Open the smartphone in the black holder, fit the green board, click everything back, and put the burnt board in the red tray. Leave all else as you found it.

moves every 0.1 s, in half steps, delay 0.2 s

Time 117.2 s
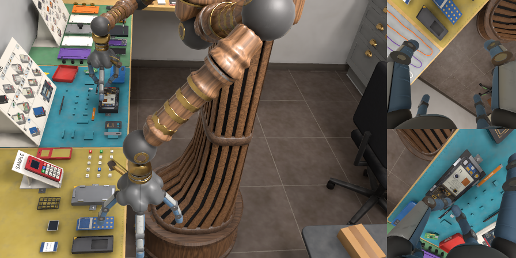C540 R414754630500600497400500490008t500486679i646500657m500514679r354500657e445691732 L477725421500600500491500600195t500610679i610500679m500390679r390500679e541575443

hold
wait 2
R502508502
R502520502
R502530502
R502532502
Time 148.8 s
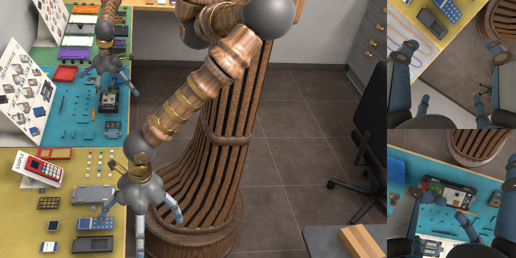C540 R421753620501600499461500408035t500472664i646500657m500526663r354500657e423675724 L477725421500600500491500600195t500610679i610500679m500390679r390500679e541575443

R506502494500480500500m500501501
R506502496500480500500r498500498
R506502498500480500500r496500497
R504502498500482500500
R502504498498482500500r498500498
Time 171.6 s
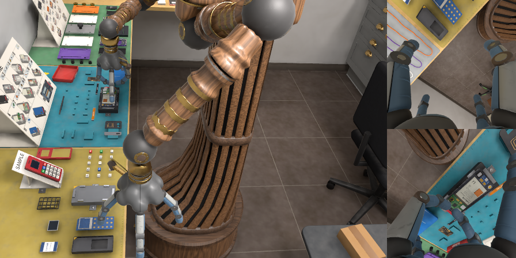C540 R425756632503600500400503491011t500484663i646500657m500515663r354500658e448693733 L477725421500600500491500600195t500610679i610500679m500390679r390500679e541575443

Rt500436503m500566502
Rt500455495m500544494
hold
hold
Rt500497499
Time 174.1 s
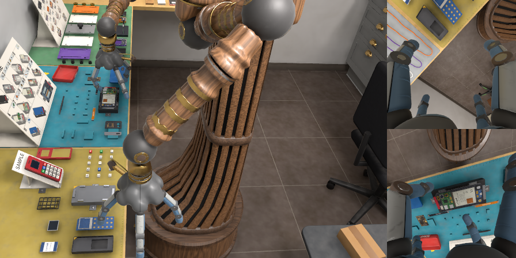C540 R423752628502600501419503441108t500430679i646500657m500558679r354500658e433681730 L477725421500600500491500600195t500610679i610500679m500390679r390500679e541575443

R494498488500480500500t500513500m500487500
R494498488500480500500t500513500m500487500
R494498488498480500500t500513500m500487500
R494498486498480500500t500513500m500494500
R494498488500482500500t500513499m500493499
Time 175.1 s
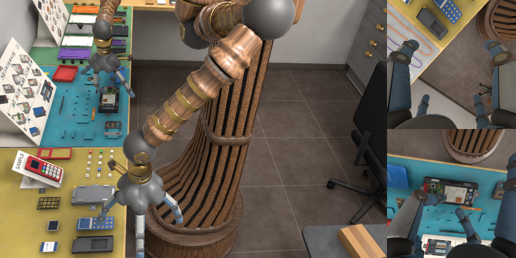C540 R419751620501600501449501414038t500469678i646500657m500527679r354500658e423675723 L477725421500600500491500600195t500610679i610500679m500390679r390500679e541575443

R496500490498480500500t500501502r499500499
R498500492498480500500t500499500m499500500
R498498492500480500500t500507497i498500501m500489495r499500499
R498498494500480500500t500501500i501500499m500501500r497500497e482482489
R498500494498480500500t500505498i500500499m500495497r499500499
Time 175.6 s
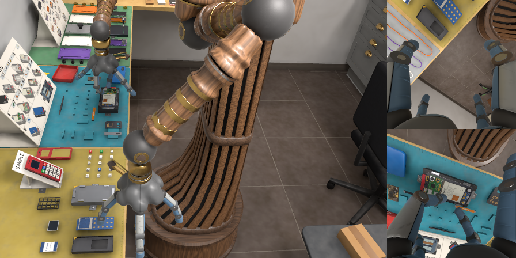C540 R417751617501600501467501406034t500471679i645500659m500525678r357500661e419672720 L477725421500600500491500600195t500610679i610500679m500390679r390500679e541575443

R498500494498480502500t500508496i499500501m500491495r501500501
R498498496498480502500t500510496i494500505m500487494r505500504
R498498496500480500500t500506497i493500506m500492496r507500506
R498500498500480500500t500492505i505500496m500513507r495500495
R498500498498480500500i509500492r493500494
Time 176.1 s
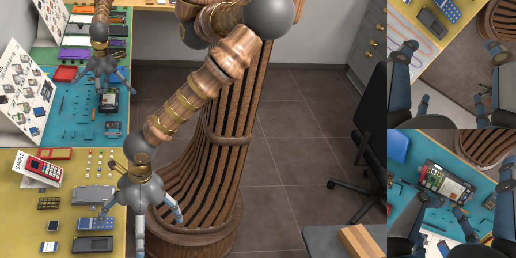C540 R416751615500600500486500401012t500481674i639500664m500513672r361500663e416668718 L477725421500600500491500600195t500610679i610500679m500390679r390500679e541575443

R500498498498480500500r494500495
R500498498500482500500t500498501
R500498498500486500500i505500496m500502500r495500496
R500500500500490500500
Rr495500496
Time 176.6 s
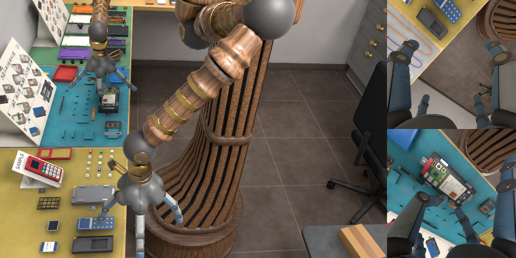C540 R415751614500600500505500400032t500474679i642500661m500525679r360500663e413665717 L477725421500600500491500600195t500610679i610500679m500390679r390500679e541575443

Ri501500499r497500497
R502498502
Rr498500498
Rt500504500m500496500
Rt500510500m500490500r497500497
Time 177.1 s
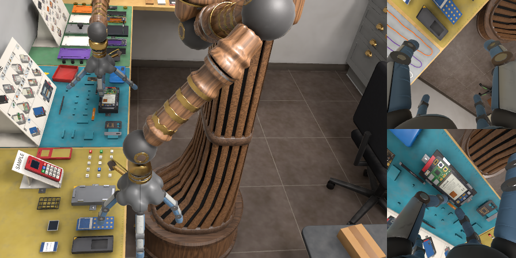C540 R415751613500600500510500400033t500474679i646500658m500526679r356500660e413664716 L477725421500600500491500600195t500610679i610500679m500390679r390500679e541575443

Rt500503499i499500501m500495498r498500498
Rt500501500i500500499m500499500r497500497
Rt500503500i500500499m500497500
Rt500506498i499500501m500493497r497500497
Rt500501500i501500499m500500501r496500496
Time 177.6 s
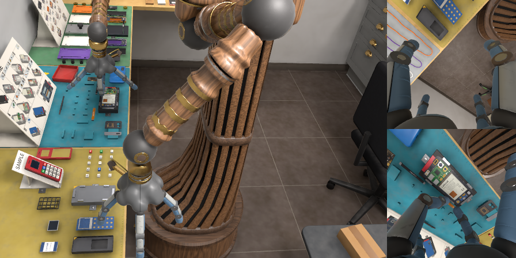C540 R415751613500600500509500400021t500479678i645500658m500520678r358500661e413664716 L477725421500600500491500600195t500610679i610500679m500390679r390500679e541575443

Rt500499500m500500501
Rt500506497i497500503m500492496r498500498
Rt500500501i501500500m500500501r496500496
Rt500501499m500496498r496500496
Rt500506497i497500502m500489494r498500498
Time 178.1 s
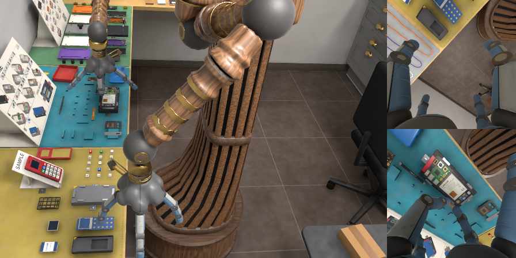C540 R415751613500600500509500400009t500485677i645500658m500514677r359500662e413664716 L477725421500600500491500600195t500610679i610500679m500390679r390500679e541575443

Rt500499501i501500499m500501501r495500495
Rt500504498i500499500m500495497r497500497
Rt500507496i499500501m500491494r500500499
Rt500498501i504500496m500504502r494500494
Rt500499501i502500498m500501501r494500495
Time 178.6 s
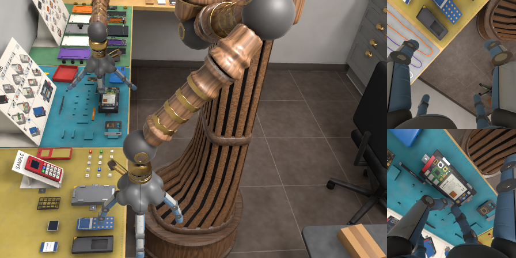C540 R415751613500600500509500400005t500486677i642500661m500511676r360500663e413664716 L477725421500600500491500600195t500610679i610500679m500390679r390500679e541575443

Rt500496503i497500502m500506504r499500499
Rt500501500m500498500
Rt500497502i505500496m500506503r495500496
Rt500497502i512500490m500505503r493500494
hold
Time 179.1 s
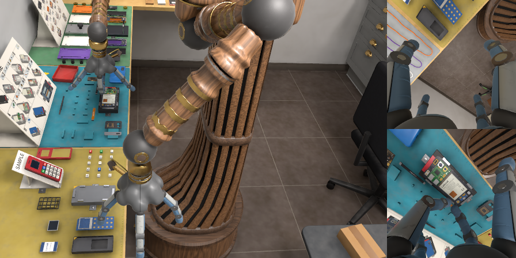C540 R415751613500600500509500400005t500487677i636500666m500511676r364500666e413664716 L477725421500600500491500600195t500610679i610500679m500390679r390500679e541575443

Ri505500496r495500496
Ri501500499r495500496
Rm500501500
Rr496500496
hold
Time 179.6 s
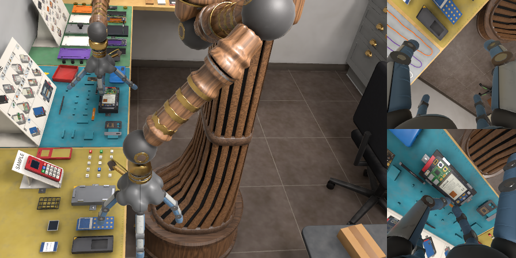C540 R415751613500600500509500400012t500484679i645500659m500516679r357500661e413664716 L477725421500600500491500600195t500610679i610500679m500390679r390500679e541575443

Ri502500498r498500498
hold
hold
R506512502
R512524504
R514534504500502500500
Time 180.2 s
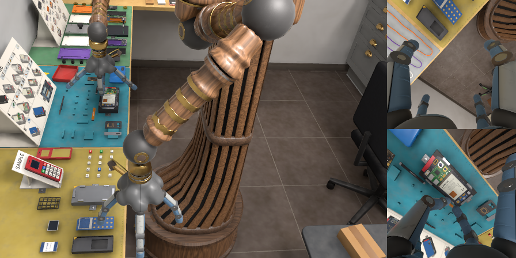C540 R415751613500600500509500400013t500484679i644500659m500516679r354500657e413664716 L477725421500600500491500600195t500610679i610500679m500390679r390500679e541575443

R510540504
R508534504
R504522502
R502512502
hold
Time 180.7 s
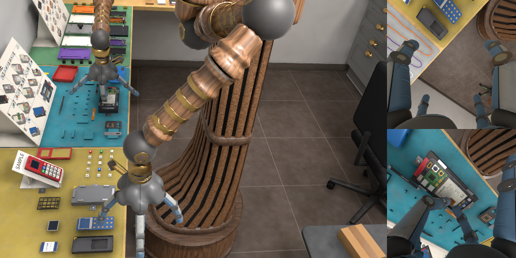C540 R418760614500600500508500400013t500484679i644500659m500516679r354500657e414670716 L477725421500600500491500600195t500610679i610500679m500390679r390500679e541575443

hold
Rt500503500i502500498m500498500
Rt500505500m500495500
Rt500505500
Rt500505500m500495500
Rt500506499m500494499
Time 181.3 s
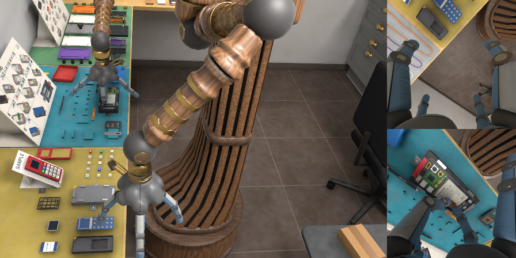C540 R418762614500600500509500400009t500486679i643500660m500515679r354500657e415670716 L477725421500600500491500600195t500610679i610500679m500390679r390500679e541575443

Rt500506499m500493499
Rt500502499m500496498
Rt500506496i501500499m500490494r503500503
Rt500512493i497500502m500483489r507500506
Rt500515491i493500505m500478486r507500506
